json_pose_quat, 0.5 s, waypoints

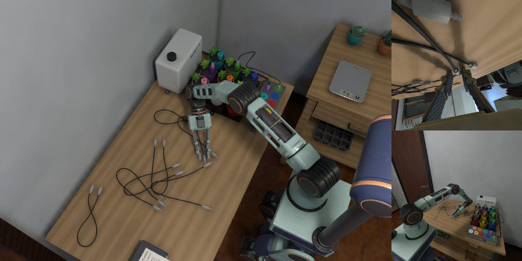R 472 -60 23, -46 61 -64, -80 -60 0, 24. Base. Camera 179 608 1511, 22 -44 -87, -89 -46 0
{"arm": {"position": [0.472, -0.060, 0.023], "rotation": [0.189, -0.810, 0.405, 0.380], "gripper": 0.024}, "base": [0.000, 0.000, 0.000]}

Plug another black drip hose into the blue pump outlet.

{"arm": {"position": [0.472, -0.059, 0.021], "rotation": [0.188, -0.811, 0.406, 0.378], "gripper": 0.000}}
